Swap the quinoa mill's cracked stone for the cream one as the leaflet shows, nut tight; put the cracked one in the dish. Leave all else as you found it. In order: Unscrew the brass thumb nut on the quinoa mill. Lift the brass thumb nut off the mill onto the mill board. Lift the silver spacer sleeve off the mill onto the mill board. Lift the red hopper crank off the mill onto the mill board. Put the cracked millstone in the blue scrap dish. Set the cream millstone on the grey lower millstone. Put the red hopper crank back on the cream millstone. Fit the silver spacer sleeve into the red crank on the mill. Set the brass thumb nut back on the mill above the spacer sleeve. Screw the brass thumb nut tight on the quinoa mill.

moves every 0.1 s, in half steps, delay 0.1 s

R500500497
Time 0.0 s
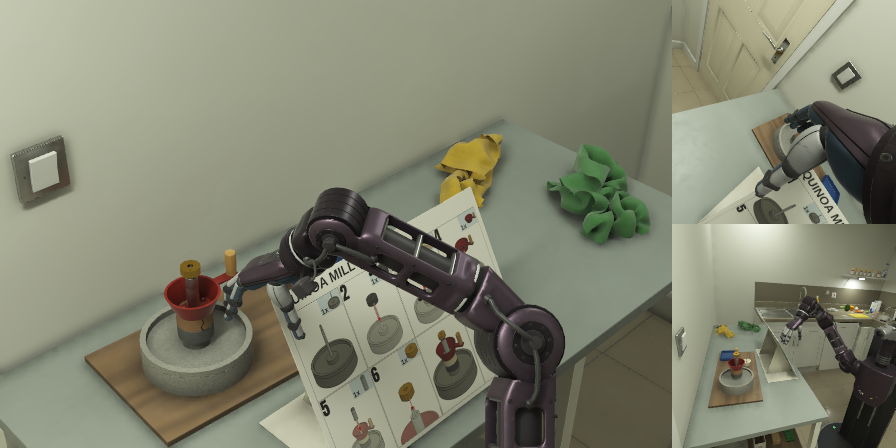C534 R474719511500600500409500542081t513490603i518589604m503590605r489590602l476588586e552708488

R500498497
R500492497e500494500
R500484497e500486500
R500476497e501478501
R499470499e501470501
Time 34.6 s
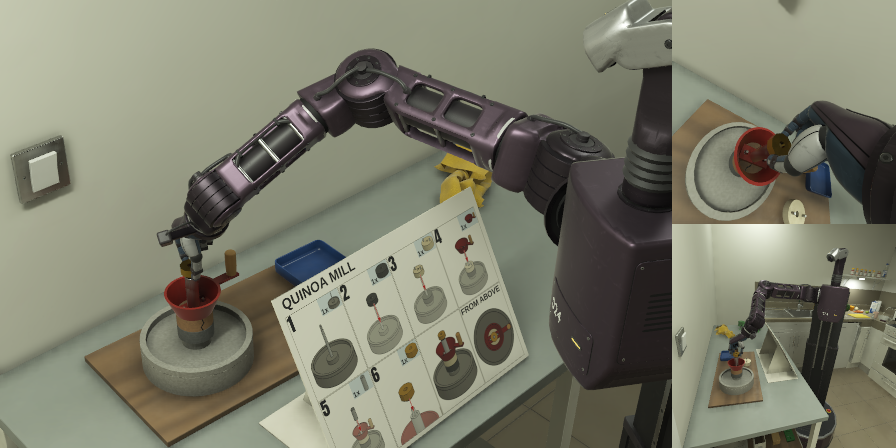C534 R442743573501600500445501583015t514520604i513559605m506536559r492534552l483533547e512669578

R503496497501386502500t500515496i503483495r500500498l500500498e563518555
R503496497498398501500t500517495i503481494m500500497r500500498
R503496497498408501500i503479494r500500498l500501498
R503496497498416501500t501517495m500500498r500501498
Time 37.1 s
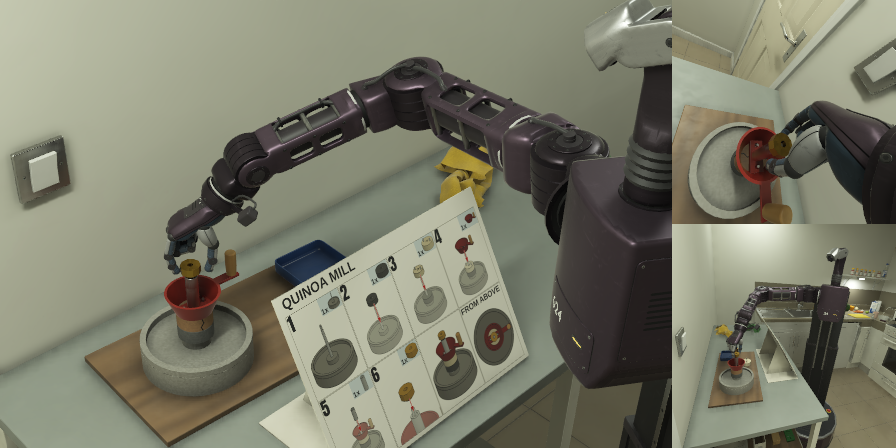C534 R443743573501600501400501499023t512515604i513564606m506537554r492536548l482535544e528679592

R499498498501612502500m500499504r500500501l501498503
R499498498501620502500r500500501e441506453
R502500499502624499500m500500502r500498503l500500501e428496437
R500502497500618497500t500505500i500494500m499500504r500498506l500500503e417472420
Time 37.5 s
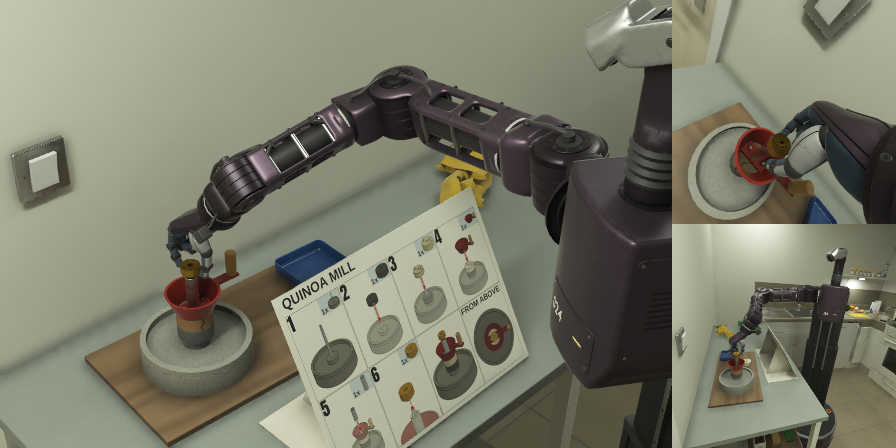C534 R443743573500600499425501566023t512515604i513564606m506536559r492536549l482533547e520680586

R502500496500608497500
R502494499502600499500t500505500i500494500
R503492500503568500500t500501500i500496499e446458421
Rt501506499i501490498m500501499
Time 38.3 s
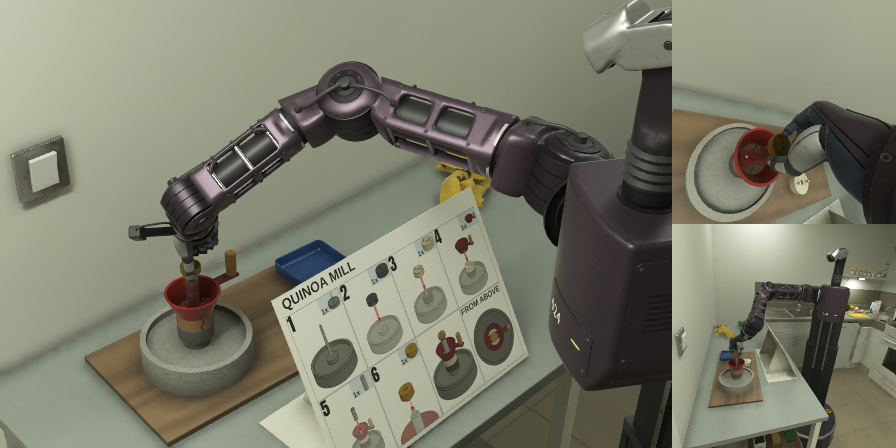C534 R442743573501600500480500598015t513520604i513558605m506536560r492533554l482533548e505669570

R503496497500376500500t501519494r500500498
R503496497498376501500m500500497r500500498l500500498e579526575
R503496497500388503500
R505496496500400503500m500500497r500500498l500500498
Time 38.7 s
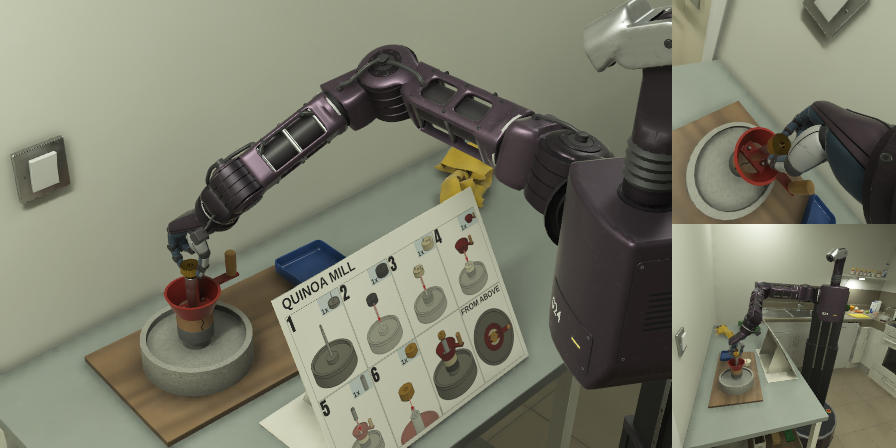C534 R442743573502600500414501551014t513521604i513559605m506536557r492533551l483533546e520672586

R505496496500410500500
R503496497500418500500
R502496499498424501500t501517495m500501499r500501498l500501499
R502494499498428501500
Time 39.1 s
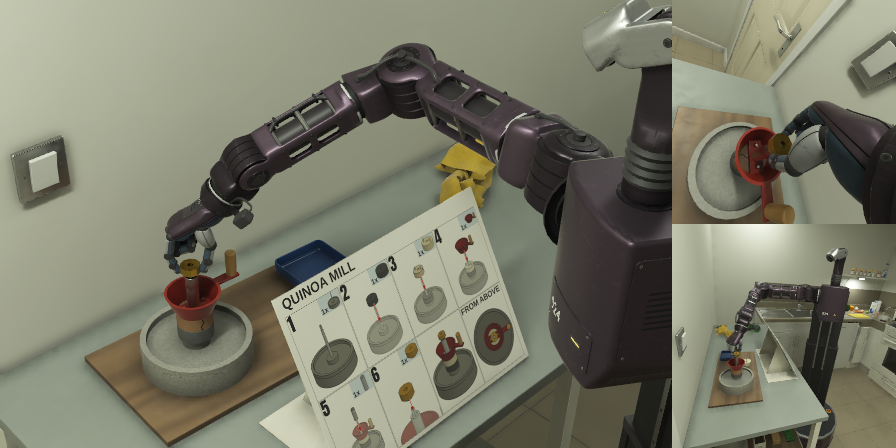C534 R443743573501600501400502491014t513521604i513559605m505536554r492533549l482533545e526673590

R502494499500422500500
R502494499501412502500e477554478
R503496497498414501500t501512497i502485496r500501500l500501499
R506496498498442501500t500504499i500496499r500501500l500501500
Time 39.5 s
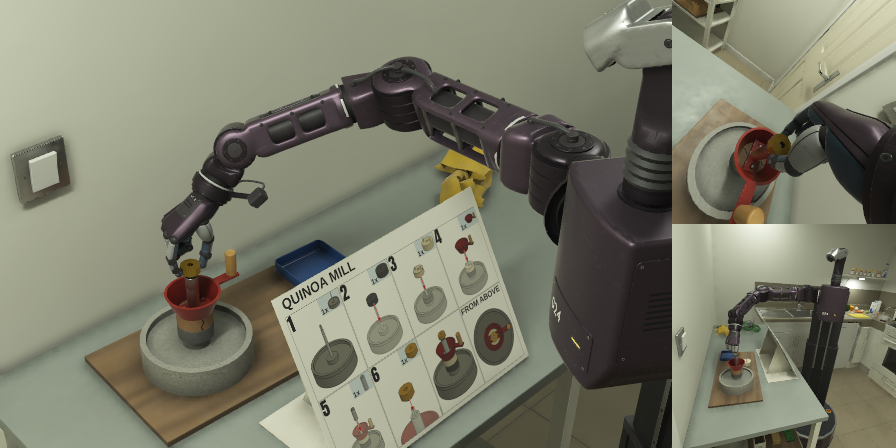C534 R442743573501600502419502441015t513520604i513558605m505537553r492534548l482534544e523679588

R505496496500482500500t500499500i500502500r500499500l500499500
R504496499501534502500t499498500i500504500r500499500l500499501
R504496499500572500500t499497500i500505500
R506496498500588500500t500497500
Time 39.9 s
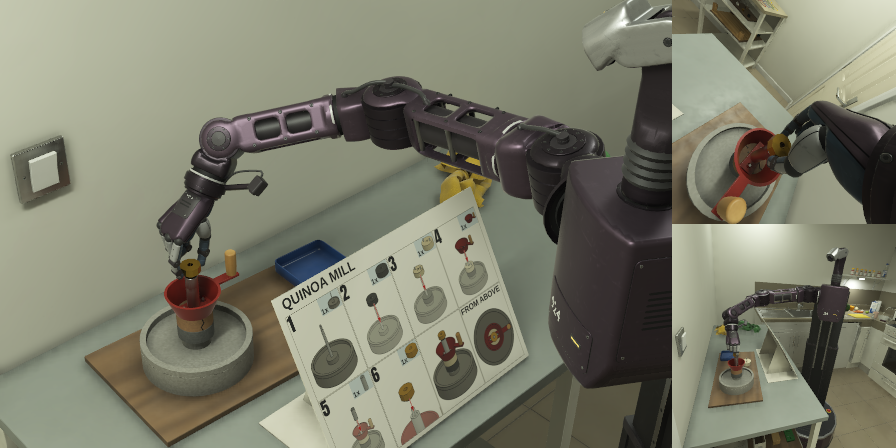C534 R442743573500600501430501429018t513519604i513561605m505537553r492534548l482534544e521683586

R503498495500586500500t500497500i500501500m500500502r500500501l500500501
R501498494498582501500m500499505r500500502l501499502
R501500494498584501500
R500500497500590500500m500500504r500501504l501499502
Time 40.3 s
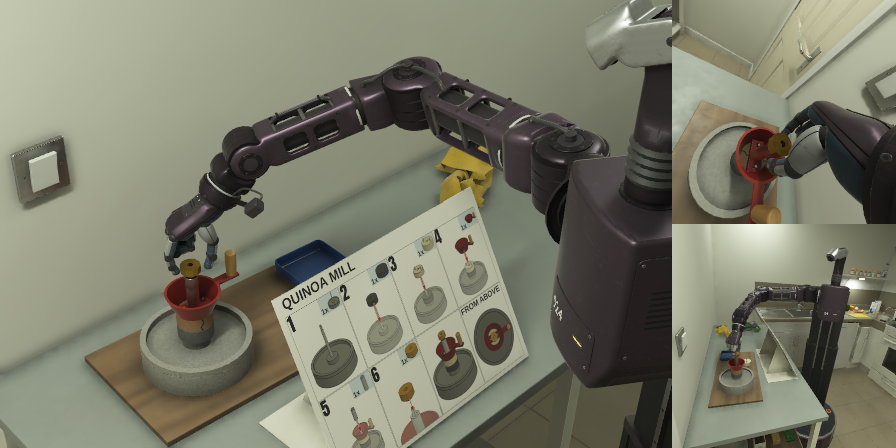C534 R443743573501600501402501479023t512515604i513564605m505537555r492534549l482533545e527678591

R502498499501598502500m500500504r500500503
R499498498501610502500r500499503l500500501
R499498498501618502500m500500502r500499502l500500501
R499500498500624500500m500500501l500500501e433508443
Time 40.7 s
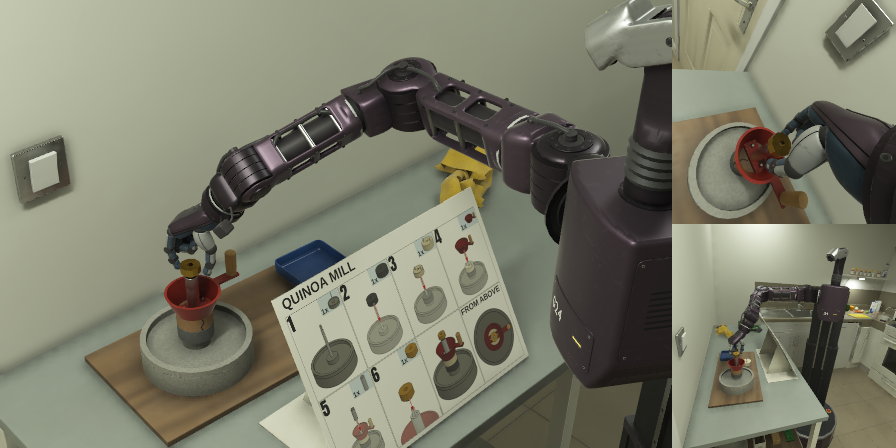C534 R443743573501600500409501542023t512515604i513564605m505536561r492534553l482532547e524679589

R502502496500622497500t500505500i500495500m500500501r499501502l500500503e422486427
R502502496502612496500e419458414
R503496497503602497500i500495500
R503492500503582500500t501500500i500498500
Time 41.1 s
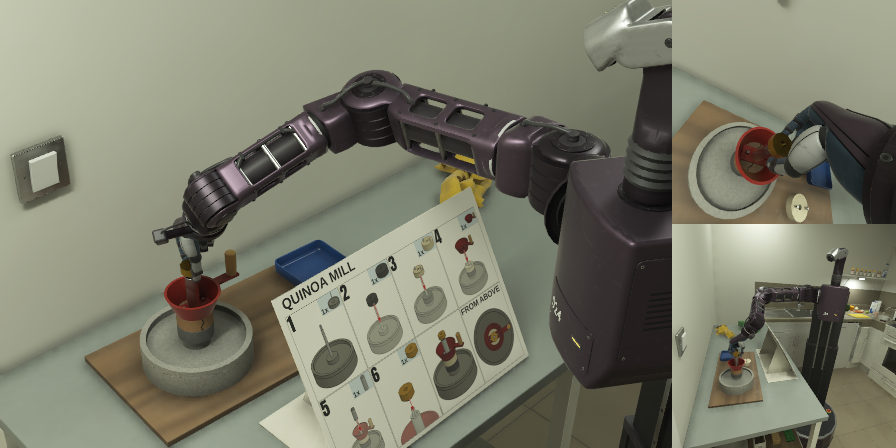C534 R443744573501600499467502595018t512518604i513562605m505536562r492534555l482532550e510676576

R502490499501546502500t501506499i501492498m500500499r500500499l500500499e465470444
R502494499500496500500t502514497i502484496m500500498r500500497l501500498e495480491
R503496500500438500500t502520494i503480494m500500497e528474541
R504498499500398500500m500500497l501500498e553488578
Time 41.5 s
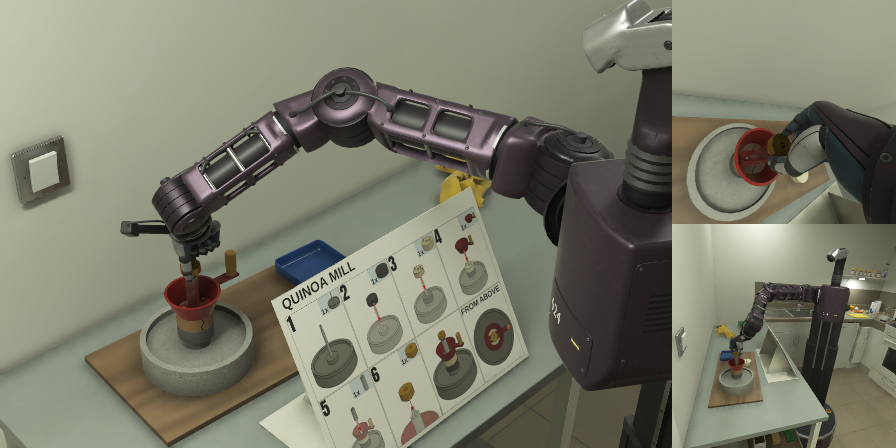C534 R442743573500600500500500600016t513520604i513560605m506536561r491534554l482533549e503670565

R505498496500380500500t502521494i503480494m500500497r500500498l501500498e576510596
R503496497500378500500m500500497r500500498e580528592
R502496499500376500500t500519494i502479493r500500498l500500498
R503496497500384500500m500500497r500500498l500500498e566522559
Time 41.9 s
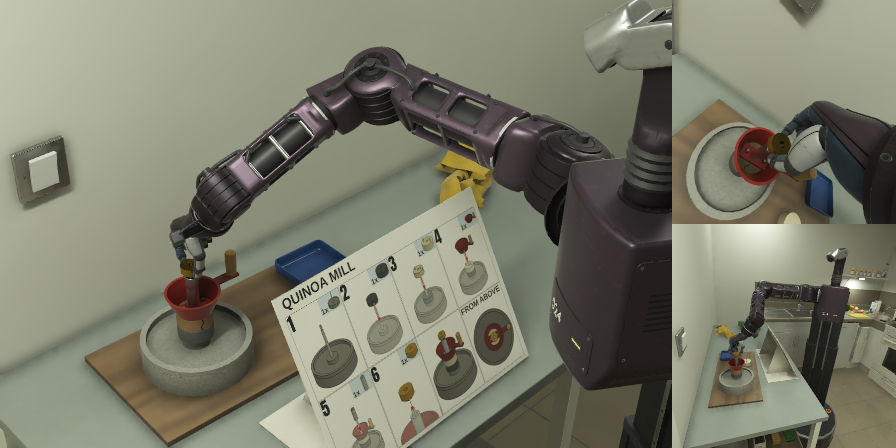C534 R443743573501600500432501574014t514521604i513559605m506536557r492534552l483533547e515670582

R503496497498394501500
R503496497498406501500m500500498r500501498l500501498
R503496497498416501500
R503496497500422503500
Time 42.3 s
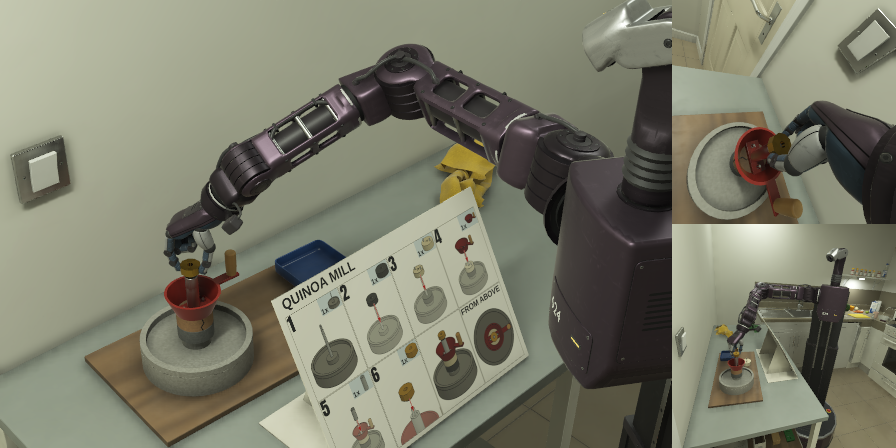C534 R443743573501600500401501510014t514522604i512560605m506536554r492534550l482533544e525673590

R502496499500426503500t499518494i504478493m500501499r500501498l500501499
R502496499500426500500
R502496499500416500500e479546481
R503496497500408500500e463558468
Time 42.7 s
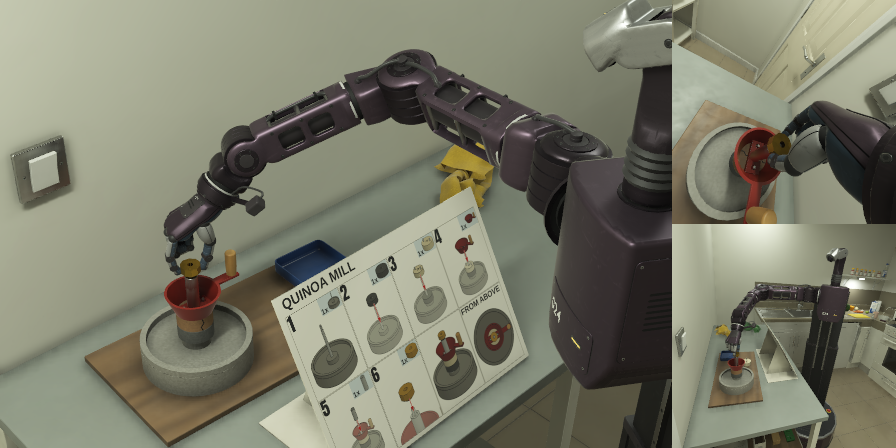C534 R442743573501600501408501460015t513521604i513560605m506537553r492535547l482534543e525676590

R503496497498428501500
R505496496498464501500
hold
R505496496501498502500
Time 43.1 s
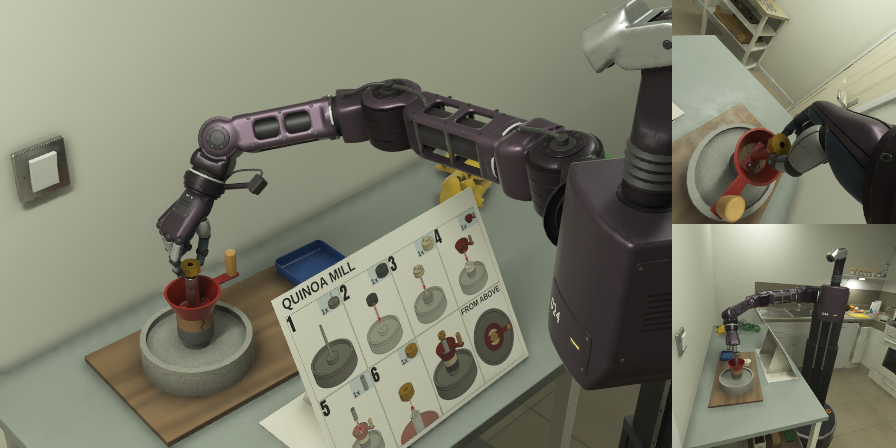C534 R442743573500600500436500423015t513521604i513559605m506537553r492535547l482534543e520684585

R503496497
hold
Rt501513497i502486497r500501500
Rt500503499i500497499r500501500
R504496499500510500500t500498500i500501500r500499500
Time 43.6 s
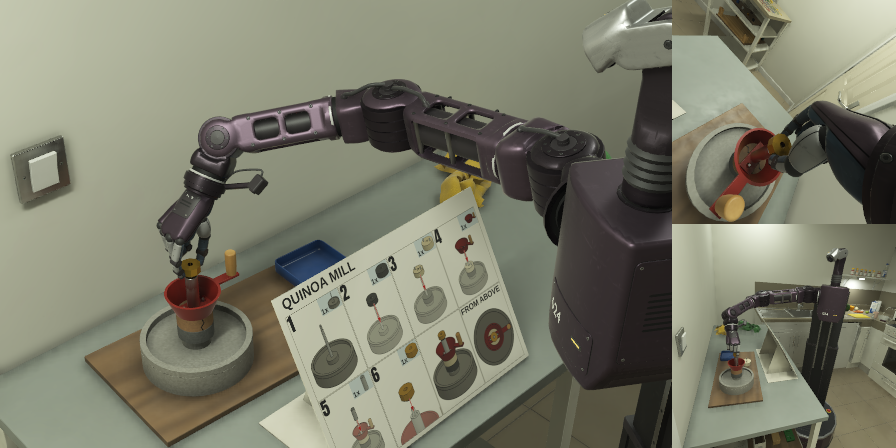C534 R442743573500600500437500423015t512521604i513559605m506537553r492535547l482534543e519684585

R504496499502542499500t500497500i500503500r500499500
R503496500502574499500t500496500i500504500
R504498499500588500500t500497500
R505498496498586501500t500497500i500501500m500500501r500500501l500500501
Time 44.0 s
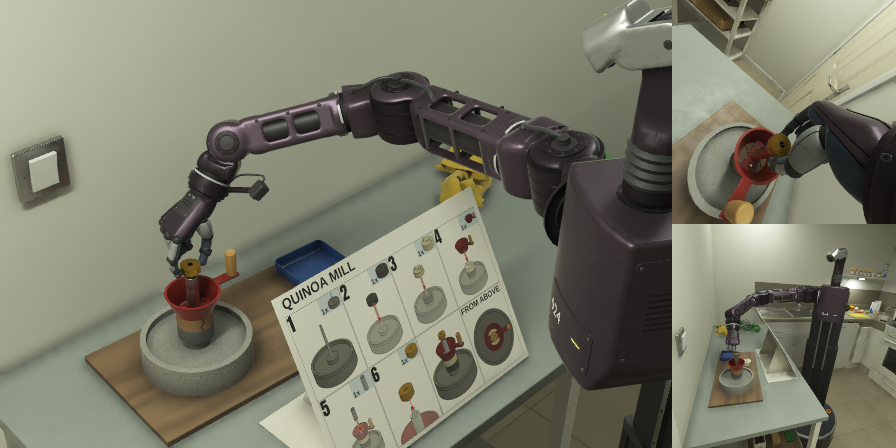C534 R442743574501600501419502441020t512517604i513563605m506537553r492535547l482534543e524682589

R502498493498582501500m500499505r500498502l501498502
R501498494498586501500m500499506r500499505l500499504
R499498496500592500500
R499498498501600502500m500500503l500500502
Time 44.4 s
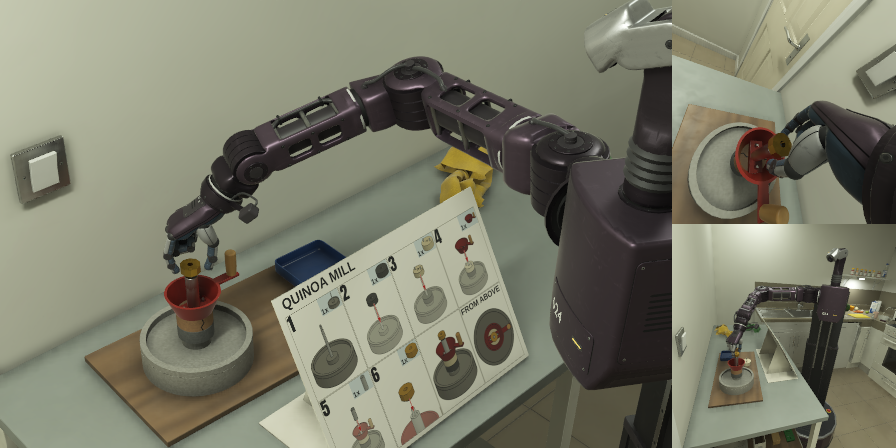C534 R443743573501600500400501494023t512515604i513564605m506536557r492533550l482533545e528679592

R499498498501610502500m500500503r500500503l501499502
R500498500501618502500r500500502l501499502
R500500497502622499500r500500502l500500502e431500440
R502502496502622499500t501504501i500495500m500500501r500500502l500501502e421478425
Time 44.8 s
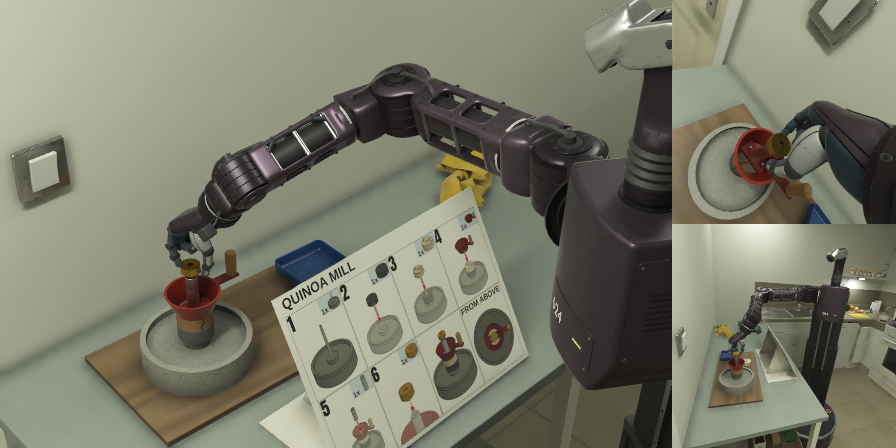C534 R443742573500600499421501561023t512515604i513564605m506536561r492534554l482532548e521680587

R502500496502612499500e415450412
R503498497502602499500t501505500i500495500l500500501
R503492500502578499500t500501500i500498500
R502492499502544499500t500505499i500493499r500500499l500500499e467474444
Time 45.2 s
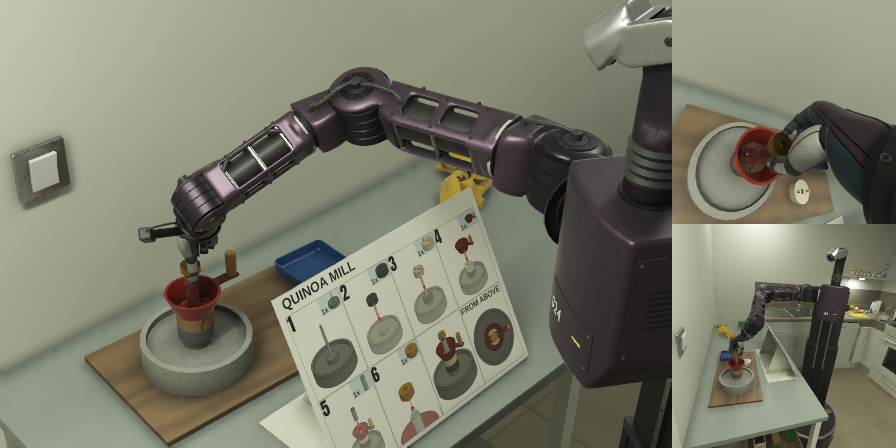C534 R442743573500600499485501599018t513518605i513561606m506536562r492534556l482533550e506673571

R502494499502490499500t501513497i502486496m500500498r500500497l500500498
R502496499500434500500t502520494i503479493m500500497l501500498
R504496499500396500500r500500497l501500498e556488581
R505498496498380501500t502521494i503480494m500500497l501500498e578514599
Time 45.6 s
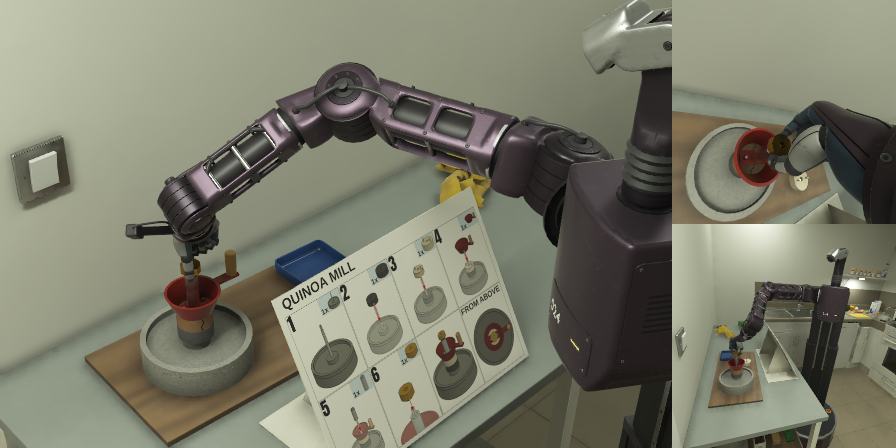C534 R442743573501600500485500599015t513520604i513558605m506536560r492534553l482533548e505668568

R503496497498376501500r500500498l500500498
R503496497498378501500t501519494i502479493m500500497r500500498l500500498e579528578
R502496496501384502500r500500498l500500498
R503496497501396502500
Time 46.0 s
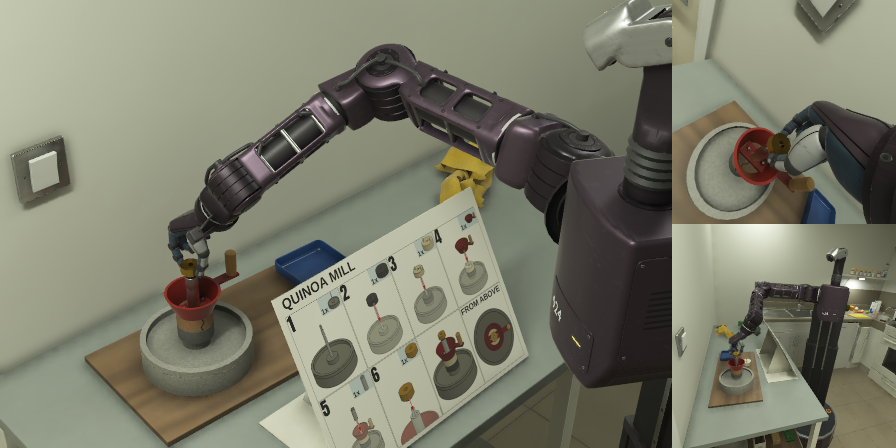C534 R443743573501600500418501557014t514522604i514559605m506536557r492534551l482533546e519671585

R503496497498408501500t500518494m500500498r500500498l500501498
R503496497498416501500t500517495i504480494
R503496497498424501500
R502496499500428500500m500501499r499501499l500501499
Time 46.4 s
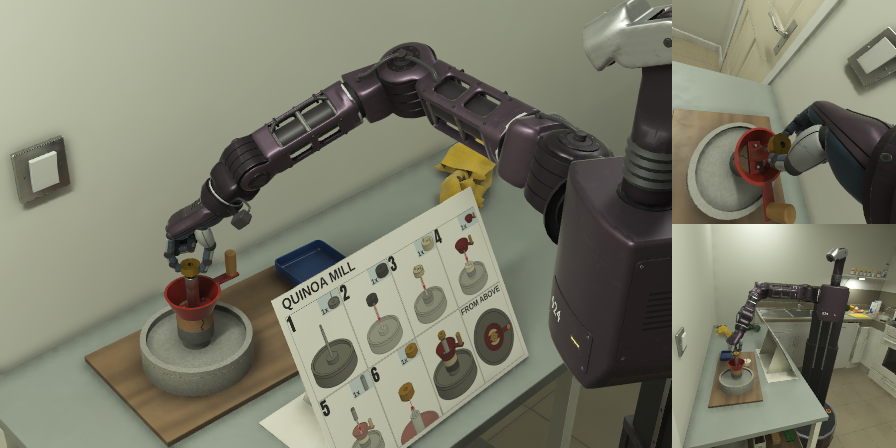C534 R443743573501600501400501495014t514522604i512559605m506536555r492533549l482534544e526673591

R502496499500426500500e492540491
R502494499500416500500t501518494i502478493m500501499e480556482
R503496497498408501500t501516495i501482494r500501500
R505496496498430501500t500507498i500492498
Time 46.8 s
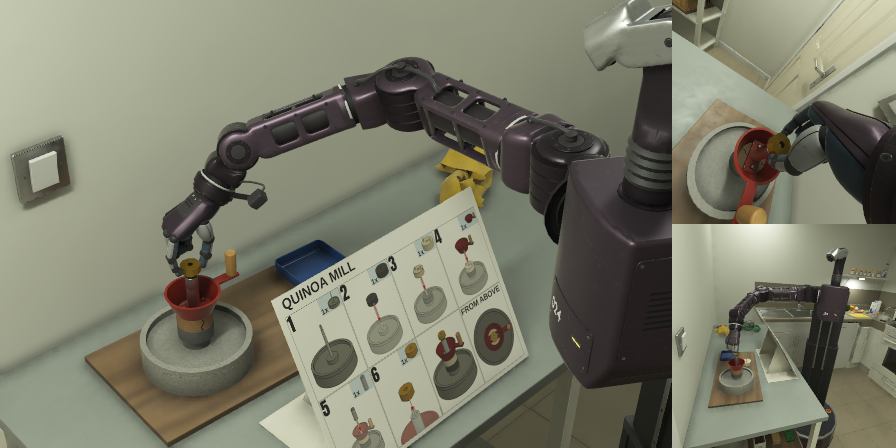C534 R442743573501600501416502446014t513521604i514559605m506537553r491534548l482535543e524680589

R505496496500468503500t500499500i501501500r500499500
R504496499501520502500t500498500i502503500m500499501r500499500
R504496499502562499500t500496500i502505500
R504496499502586499500
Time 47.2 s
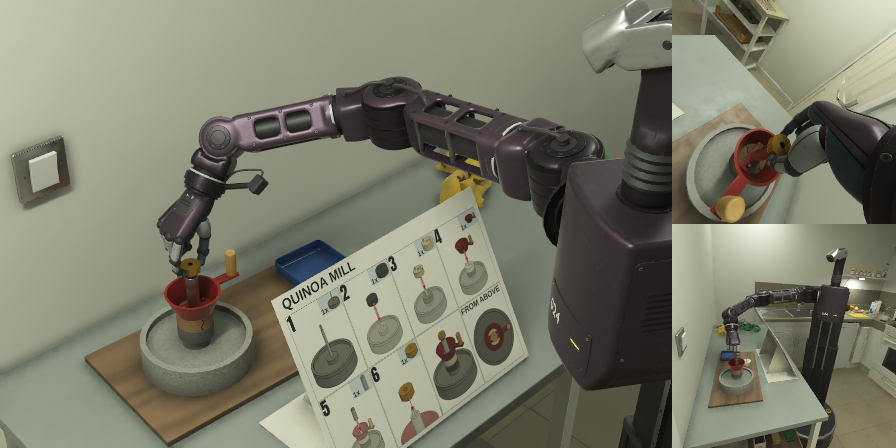C534 R442743573500600500432500427018t513519604i514561605m506537553r492534548l482535543e521683586

R503498497500588500500i500502500
R502498496500584503500
R501500494498584501500t500498500i499499500m500500503r500500502l500499503
R501498494498588501500i499500500m500500505r500501504
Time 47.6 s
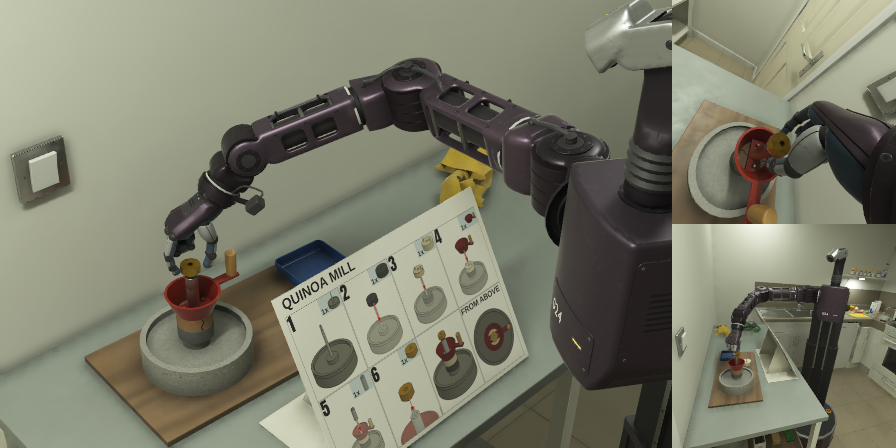C534 R443743574501600501403502475022t513516604i515564605m506536554r492534548l482535543e527679591

R500498497500596500500i499500500m500500505r500500504l501498503
R500498497501606502500i499500500m500500504l500499504
R499498498501616502500m500500503r500500502
R499498498501622502500r500500502
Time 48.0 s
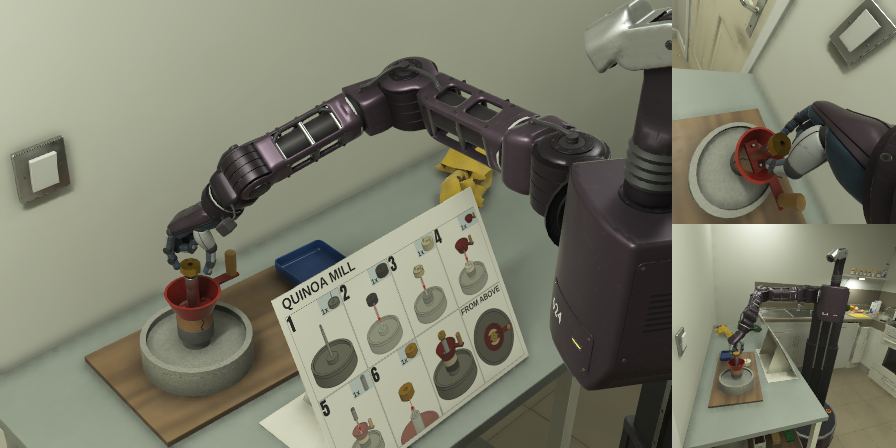C534 R443743573501600500407501537023t513515604i513564605m506536560r492534552l482533547e525678590

R500502497502622499500t500502500i500498500m500500502r500500503l501500502e427498433
R503504495500616497500t500505500i500495500e416464416
R503500497502606499500
R503492500502590499500t500504500i499500500
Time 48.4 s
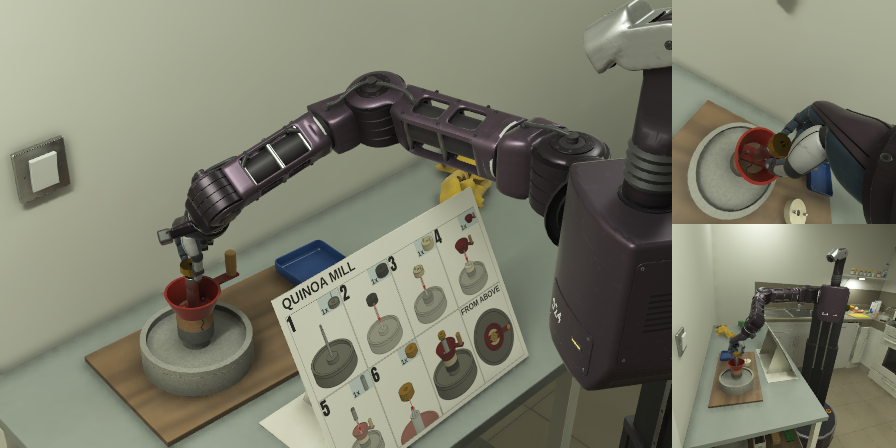C534 R443743573500600499462501593021t513516604i513563605m506536562r492534555l482533550e511677577

R503492500502558499500t500499500i500499500e456464430
R502492499502514499500t500506499i501492499m500500499l500500499e483474470
R503496500502454499500t501514497i502484496m500500497r500500498l500500498
R503498500500408500500t502520494i503479493
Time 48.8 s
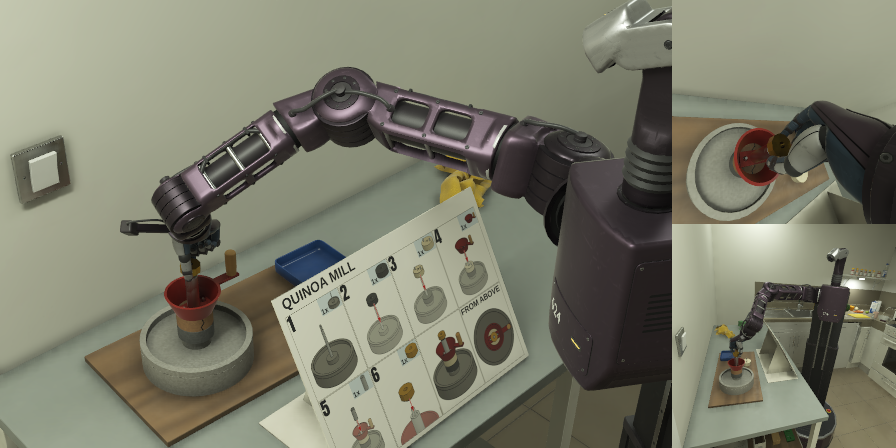C534 R442743573500600500502500600017t513519604i513560605m506536562r492534555l482533550e502670565

R504498499498382501500m500500497r500500497l501500498e570504595
R505498496498378501500t501521494i502481494m500500497l501500498e582528598
R503498497500378500500t500520494i502480494r500500498
R503496497500380500500t500519494m500500497r500500498l500500498e571526566
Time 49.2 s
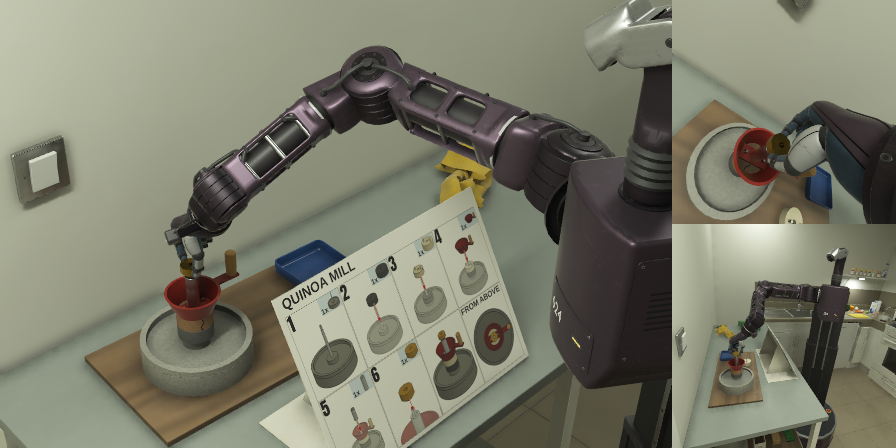C534 R443743573501600500437501578014t514521604i513558605m506536558r492534552l483533547e514670580

R503496497500392500500r500500498l500500498
R503498497498402501500
R503498497498412501500i503478493m500500498r500500498l500500498
R502498499498420501500
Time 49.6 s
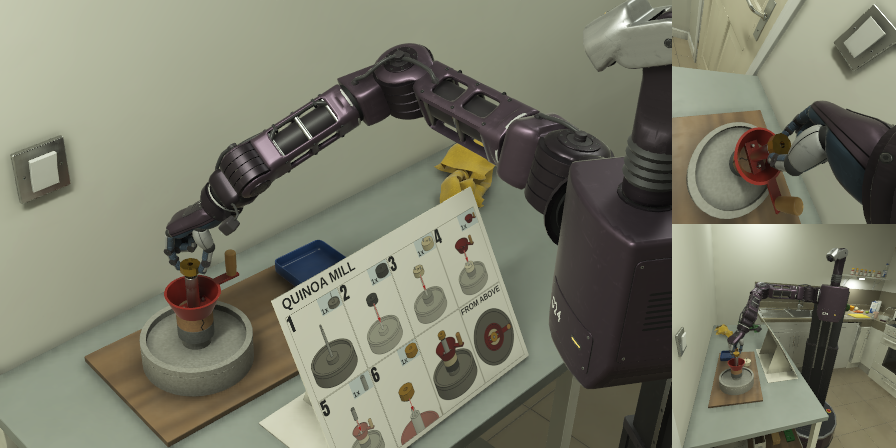C534 R443743573502600501401502515013t514522604i512559605m506536555r492534550l483533545e525673590

R502496499500426503500
R502496499500428503500t500518495m500501499r500501499l500501499
R502496499500420500500e486546486
R502496499500410500500t500517495i504480494m500501499
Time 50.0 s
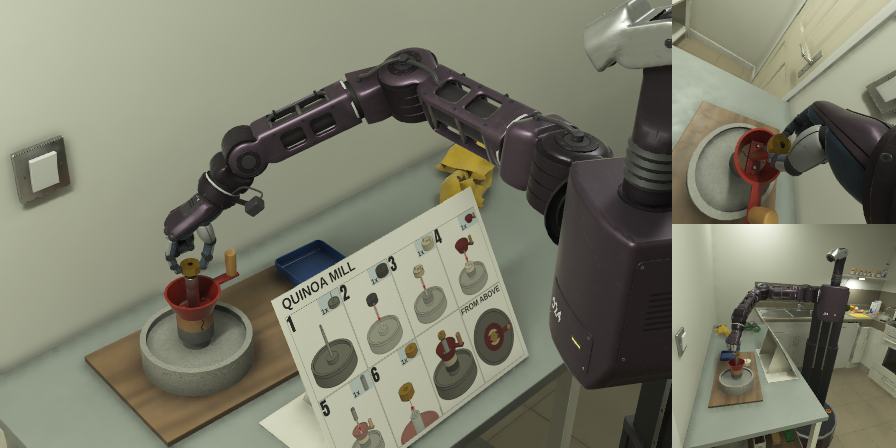C534 R443742573500600501407501463014t514522604i512559605m506537554r492534549l482533544e526676590

R503498497498418501500t499516496i503483495r499501499l500501500e463548463
R503498497498452501500t499513496i503484496
Ri502485496
Rr500501499l500501499
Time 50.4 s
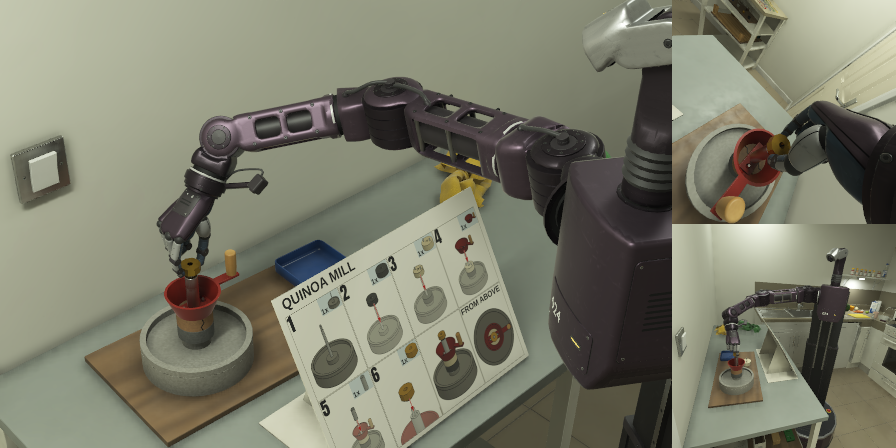C534 R442742573500600500436500423015t513521604i513559605m506538553r491535548l482534543e520684585

Rt500517495i502482494
Rt501515496i502484495
Rt500506499i500494499l500500501
R504496499501502502500t500499500i500501500r500499501
R504498499503532500500t500497500i500503500l500499501
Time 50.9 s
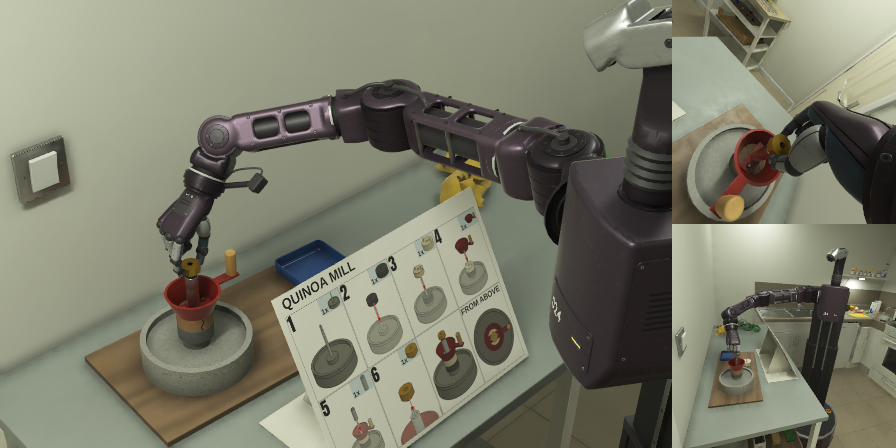C534 R442742573500600500436500423015t512521604i513559605m506538553r491536547l482535543e519684585

R503498500502566499500t500495500i500504500
R503498497500586500500i500503500
R505498496498586501500
R503498495498584501500
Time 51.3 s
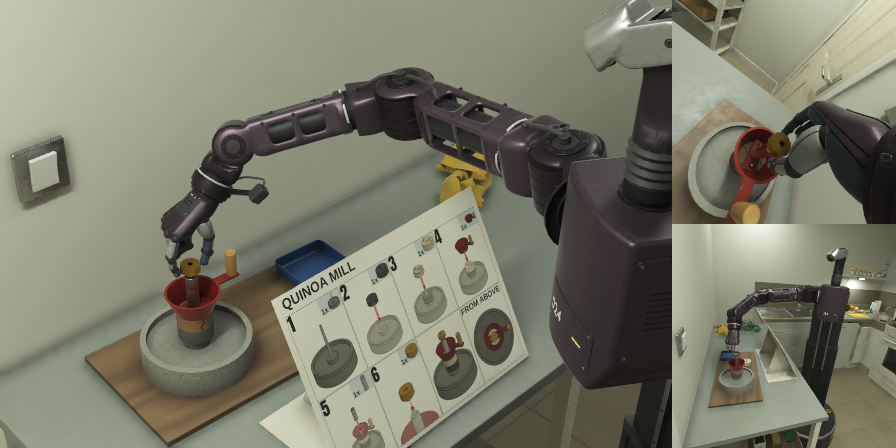C534 R443743574501600501413502450022t512516604i513564605m506538553r492535548l481534544e525681590

R501498494498584501500m500499504r500500503l500500502
R501498494500590500500m500500505l500500503
R500498497501596502500t501499500m500500505l501499502
R499498498501606502500m500500505r500498503l501500502
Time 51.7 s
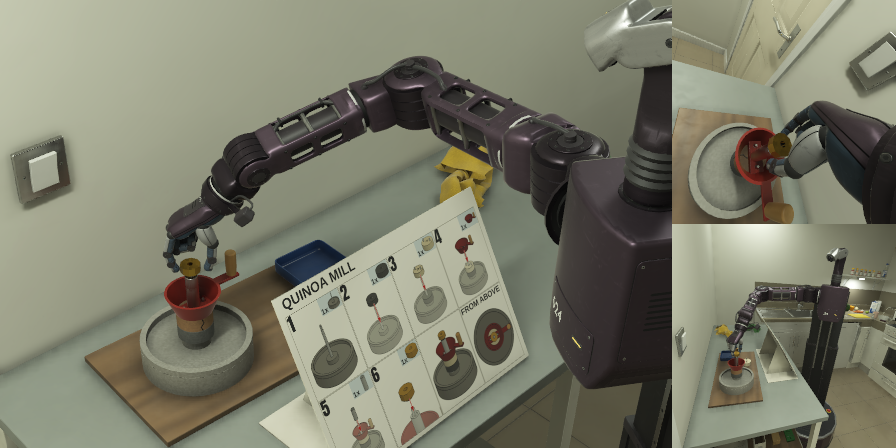C534 R443742573502600500400502505023t512515604i513564605m506537556r492535550l481534545e527679591

R499498498501616502500r500498503
R500500497500622500500m500500503l500500501e436502447
R500502497502622499500t500503500i500496500r500501503l500499503e421484428
R500502497502614499500t500505500i500495500e415456415
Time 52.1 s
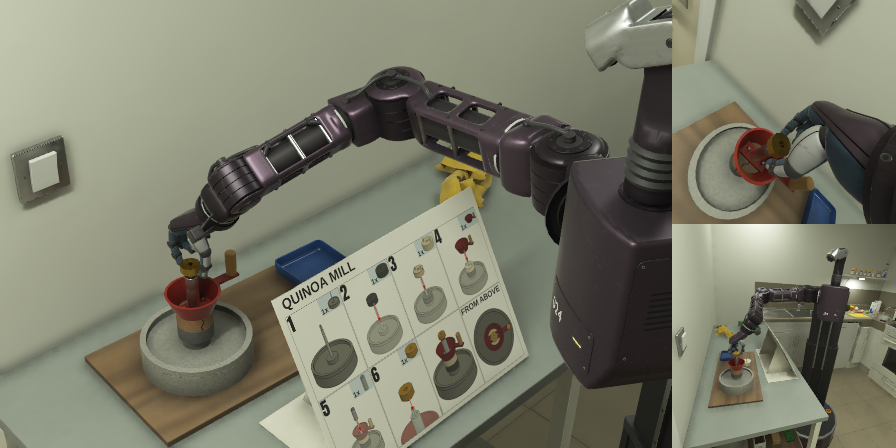C534 R443742573500600499431501572023t513515604i513564605m506537561r492533553l482534547e519680585

R503500497503606497500i500495500
R503492500502588499500t500504500i500499500
R502492499502556499500t500501500i500496499e460472435
R502492499500508500500t501509498i501489497m500500499r500500498l501500499e489478480
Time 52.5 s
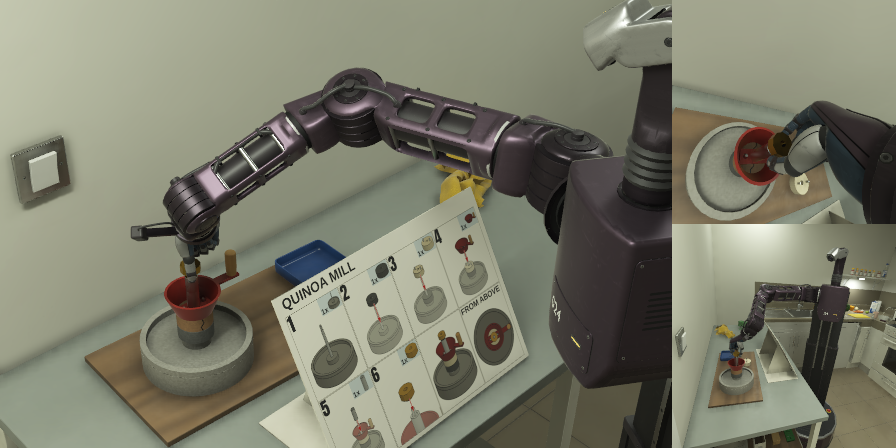C534 R443743573500600499494501600017t513519604i513561606m506537562r492534556l482533550e504672568

R503496500500450500500t501517496i502482495m500500497l501500498e520478530
R504498499500404500500t502519494i503480494r500500497
R506498498500382500500t501520494i503480494m500500497l500500498e570502592
R505498496500378500500m500500497r500500498l500500498e580526595
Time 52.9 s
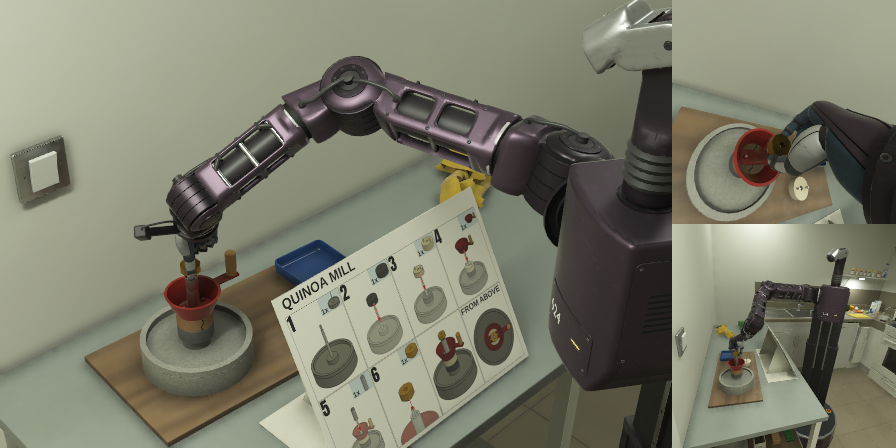C534 R442743573501600500472500596015t513520604i513558605m506537559r492534553l482533548e507668571

R503496497500376500500r500500498
R503496497500382500500i502479493m500500497r500500498l501501498e570526564
R503496497498392501500
R503498497498404501500m500500498r500500498l500500498
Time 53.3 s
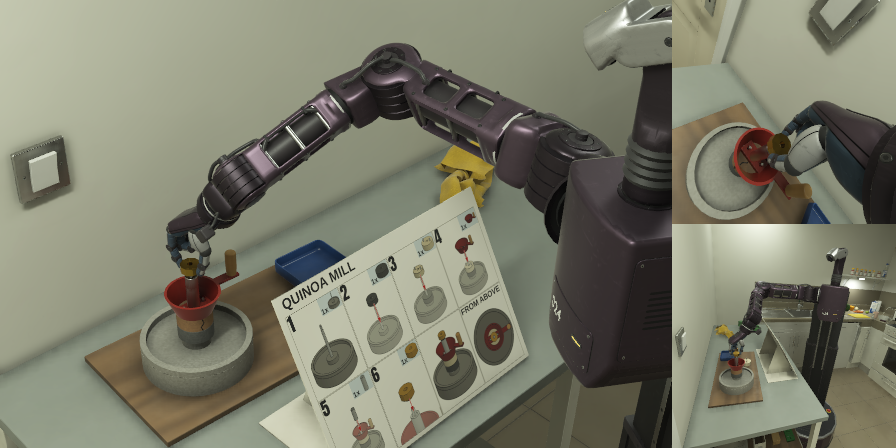C534 R442743573502600501411501545014t514522604i513559605m506537556r492534551l482533546e521672587

R504496499498414501500
R504496499498420501500m500501498r500500498l500500498
R502496499500426503500
R502496499500426503500e495534494
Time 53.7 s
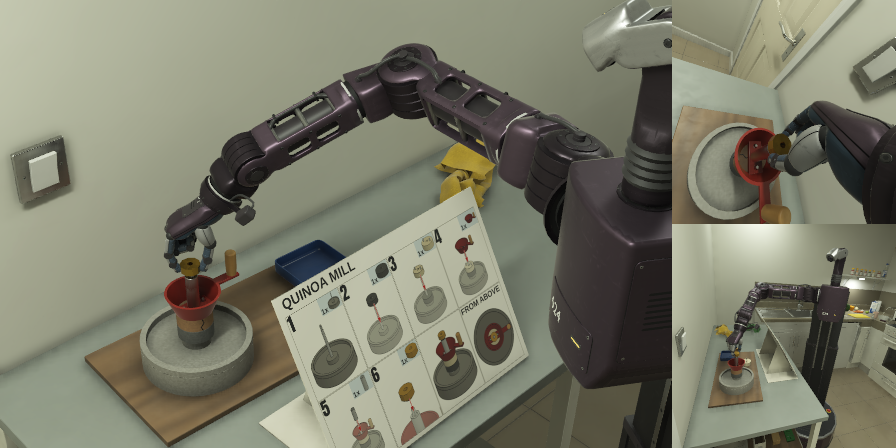C534 R443743573501600501401502486014t513522604i512559605m506537554r492534549l482534544e526674591

R502496499500418500500
R502496499500410500500t500519494r500501499l500501500e465554469
R503496497498422501500t500509498i502489498r500501500
R505498496498456501500t499500500i500501500r500500501l500499500
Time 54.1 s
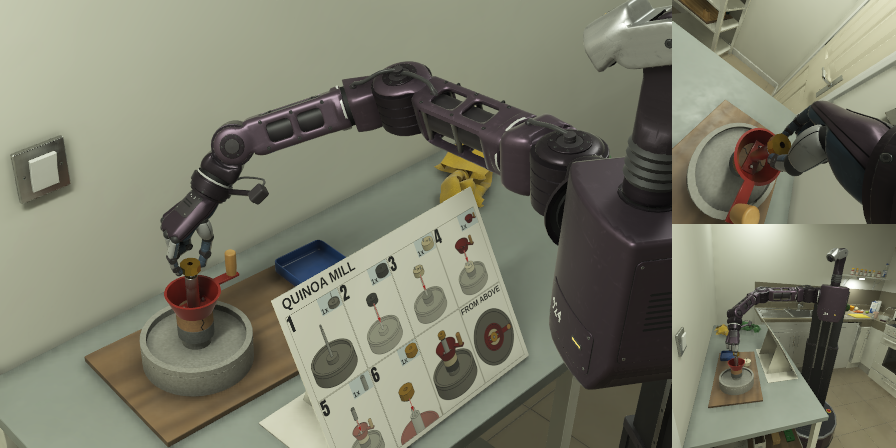C534 R442742573501600501423501437015t514521604i512558605m506538553r492534548l482534543e522681588

R503496497500504500500t500498500i500502500r500499500l500499500
R504498499503552500500t500496500i500504500
R504498499503580500500i500504500
R504498499500588500500t500497500
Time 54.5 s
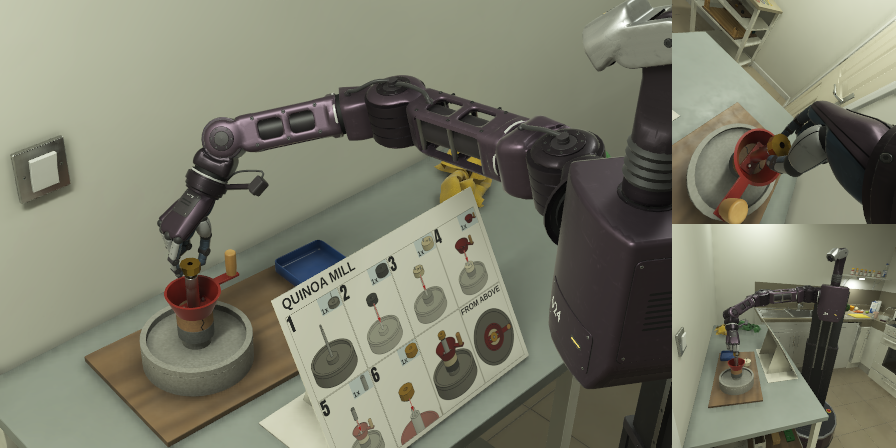C534 R442742573501600501426501433019t514518604i512561605m506538553r492534548l482534543e522683587

R502496496498584501500
R501498494498584501500t500498500m500500501r500500501
R501500494498586501500m500499504r500500502l500500503
R500498497500594500500t499499500m500500505r500500504
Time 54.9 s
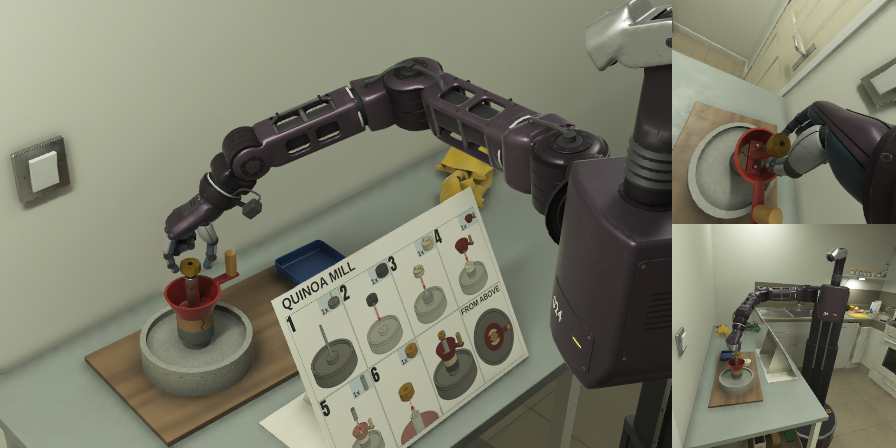C534 R443742573501600501401501484023t514516604i512564605m506538553r492533548l482534543e528679592

R502498499501602502500m500500505l501499505
R499498498501612502500m499500505
R499500498501620502500i501500500r499501503l500500503e441506453
R500500497502622499500m500499503l500500501e427496436
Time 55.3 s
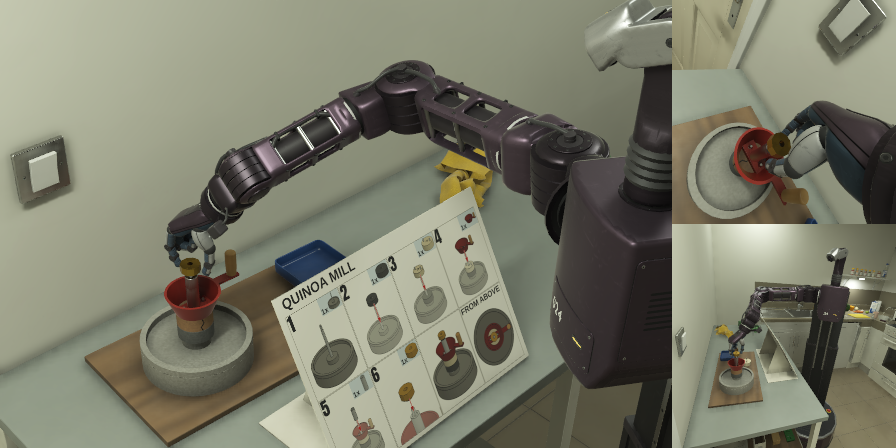C534 R443742573501600500413501550024t513515604i512564605m506537559r492533552l482533548e523680588

R502500496502618499500t500505500i500495500r500500503l500500501e417470420
R503500495500608497500l500500501
R503496500502598499500i500495500
R503492500502568499500t500501500i500498500e446460421
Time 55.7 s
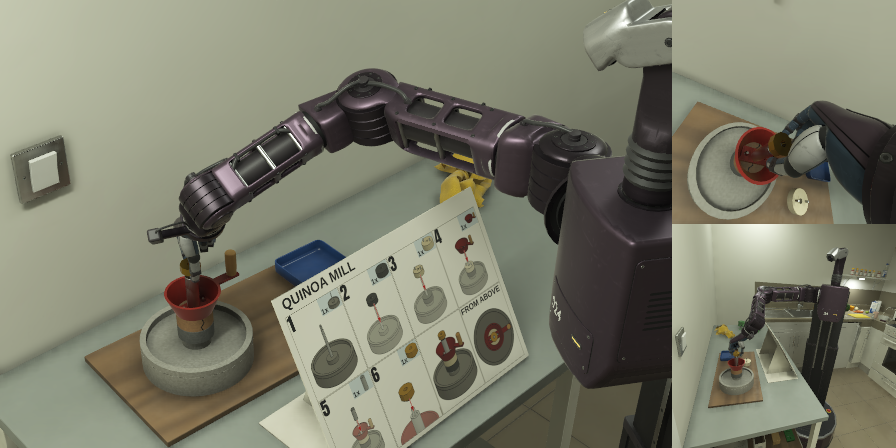C534 R442743573500600499474501596019t513518604i512562605m505536562r492534555l482533550e509675574

Rt500506499i501492499m500500499r500500499l500500499e475472456
R502494499500472500500t501514496i502486496m500500497r500500498l500500498
R503496500500420500500t502519494i503479493r500500497l501500498
R504498499500388500500m500500497l501501498e565496589
